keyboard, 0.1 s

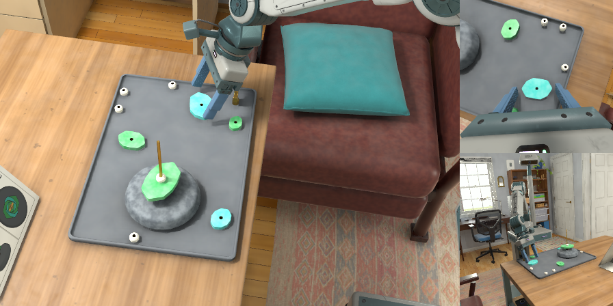R -14 830 784, -37 92 -11, -28 0 96, 77. Camera 1747, 3 79 61, 100 -4 0

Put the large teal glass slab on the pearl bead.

> a1 f4
